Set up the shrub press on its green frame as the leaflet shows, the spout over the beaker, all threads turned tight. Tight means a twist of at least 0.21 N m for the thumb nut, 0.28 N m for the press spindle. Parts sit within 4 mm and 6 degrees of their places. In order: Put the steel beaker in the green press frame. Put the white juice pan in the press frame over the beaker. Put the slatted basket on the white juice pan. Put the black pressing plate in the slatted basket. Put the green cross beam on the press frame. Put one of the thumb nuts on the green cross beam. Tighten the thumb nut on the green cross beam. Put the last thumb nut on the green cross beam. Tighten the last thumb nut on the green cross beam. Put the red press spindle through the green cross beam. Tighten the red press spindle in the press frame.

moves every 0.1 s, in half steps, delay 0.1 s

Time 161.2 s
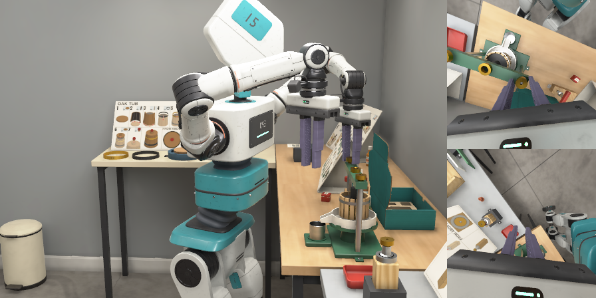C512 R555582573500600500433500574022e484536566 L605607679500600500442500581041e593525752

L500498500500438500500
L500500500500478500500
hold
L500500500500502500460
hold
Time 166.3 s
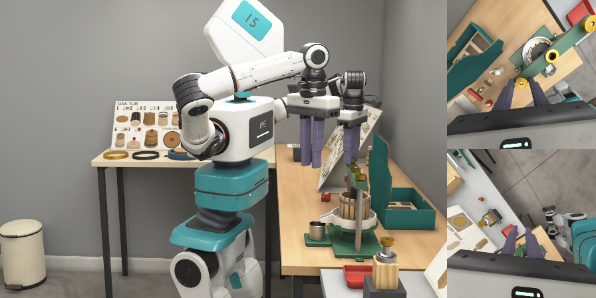C512 R555582573500600500433500574022e484536566 L605607679500600500455500411041e608552753

L500500500500392500500
L500500500500394500500e493480504
L500500500500394500500
L498500499500394500500
L500500500500394500500e490480506
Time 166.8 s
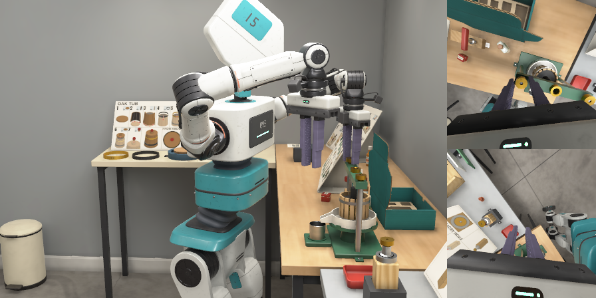C512 R555582573500600500433500574022e484535566 L605607679500600500552500414041e606547754

L500500500498394499500
L500500500500394500500
L500500500500392500500e487476503
L500500500500392500500
L500498500500394500500
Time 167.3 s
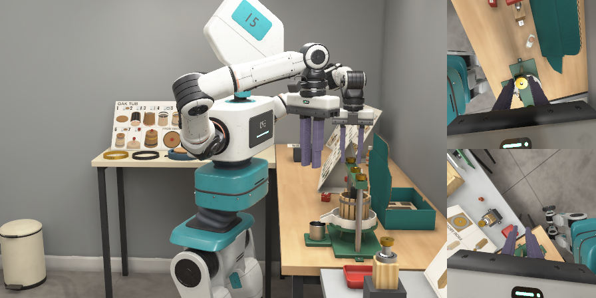C512 R555582573500600500433500574022e484536566 L605607679500600500600500498041e603541754

L500498500500394500500
L501500498498394499500e485474500
L500502500500394500500
L500500500500394500500
L500500500500394500500
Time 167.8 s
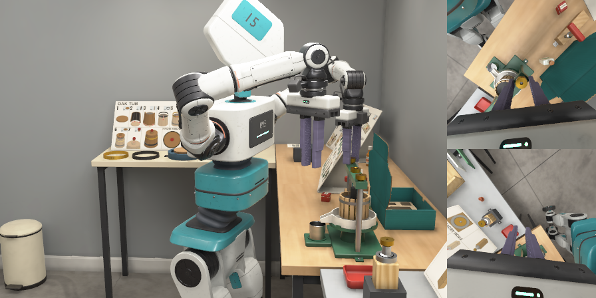C512 R555582573500600500433500574022e484535566 L605607679500600500555500583041e600535754

L500500500500394500500e478470496
L500500500500394500500
L500498500500394500500
L500498500500394500500
L500500500500392500500
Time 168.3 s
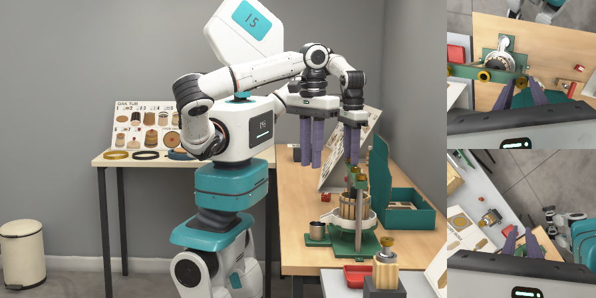C512 R555582573500600500433500574022e484536566 L605607679500600500459500591041e594528753

L500500500500400500500e474468489
L500500500500438500500
hold
hold
L500500500502500501460
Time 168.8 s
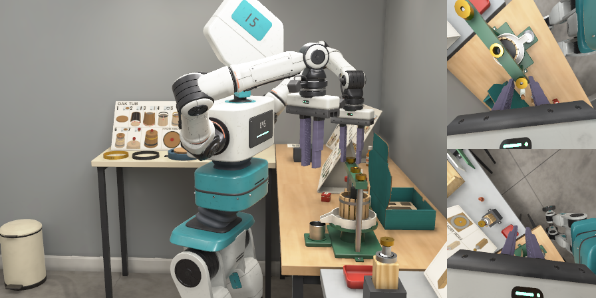C512 R555582573500600500433500574022e484536566 L605607679500600500416500554041e591523751

hold
hold
hold
hold
hold
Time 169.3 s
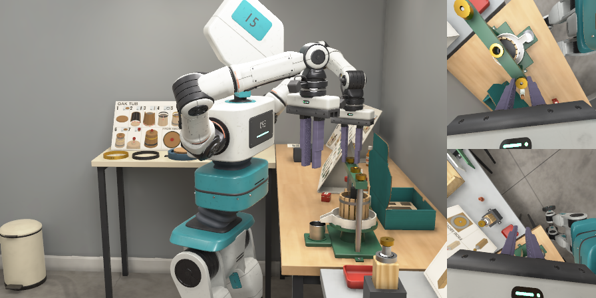C512 R555582573500600500433500574022e484536566 L605607679500600501416500554031e591523751

L502500501500508500500
L500500500500546500500
L500500500500586500500
L500500500498602499500
L502500501500606500500
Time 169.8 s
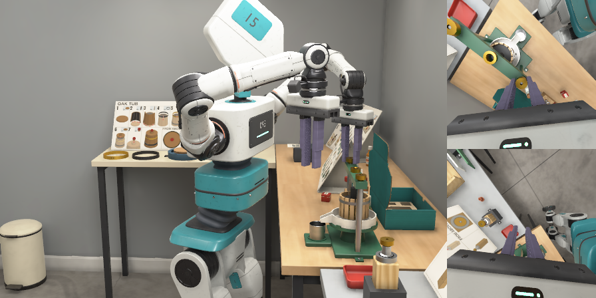C512 R555582573500600500433500574022e484536566 L605607679501600501446500584031e595528753

L502500501500606500500e519526507
L502500501500606500500
L500500500500606500500
L500500500500606500500
L501500498500608500500e513522504
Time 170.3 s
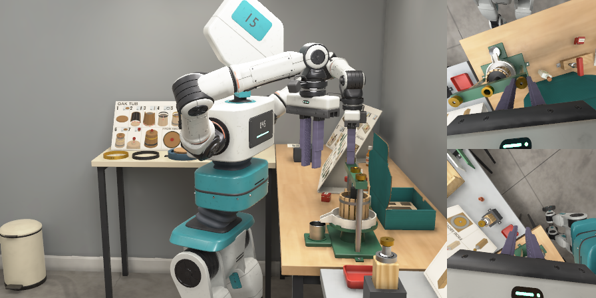C512 R555582573500600500433500574022e484536566 L605607679501600500542500591031e600536754

L501500498500608500500
L501500498500606500500
L501500498500606500500
L501500498500606500500e511520499
L501500498500606500500
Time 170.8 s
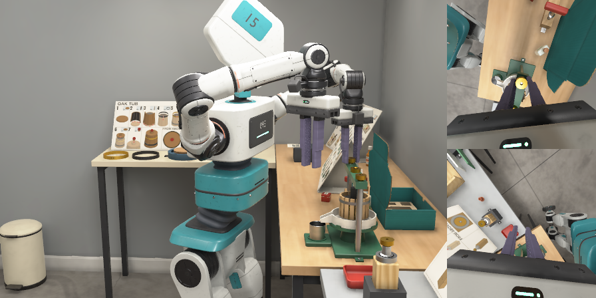C512 R555582573500600500433500574022e484536566 L605607679500600499599500513031e604542755

L501500498500608500500
L498500499500608500500e509518496
L498500499500606500500
L498500499500606500500
L498500499500608500500e508516494
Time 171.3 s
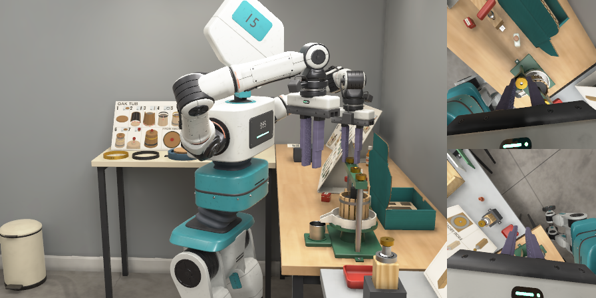C512 R555582573500600500433500574022e484536566 L605607679500600500564500423031e607548754

L498500499500608500500
L498500499500606500500
L498500499500606500500
L498500499500608500500e505514495
L498500499500608500500
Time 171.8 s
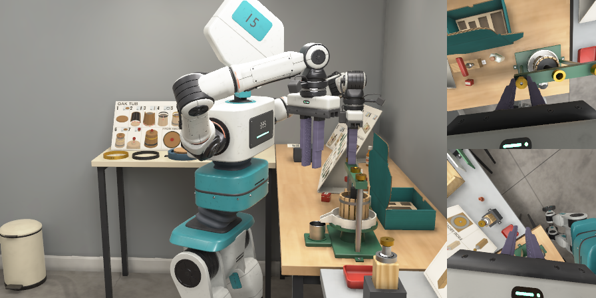C512 R555582573500600500433500574022e484536566 L605607679500600500469500405031e609553753

L498500501500606500500
L498500501500598500500e505512497
L499500502500562500500
L499500502500522500500
L499500502500504500500
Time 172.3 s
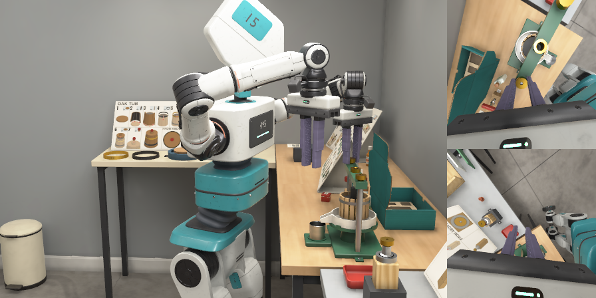C512 R555582573500600500433500574022e484536566 L605607679500600500411500454031e610555752

hold
L499500502500500500510
hold
hold
hold
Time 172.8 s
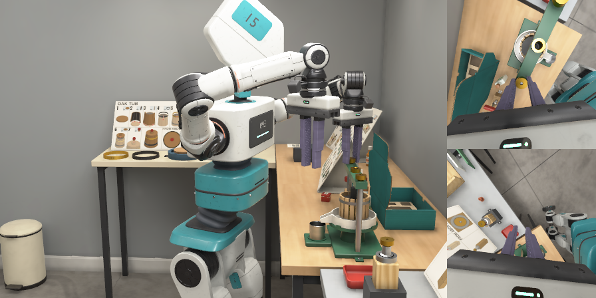C512 R555582573500600500433500574022e484536566 L605607679500600500411500455041e610555752

hold
hold
L501500498500492500500
L500500500500454500500
L500500500500414500500
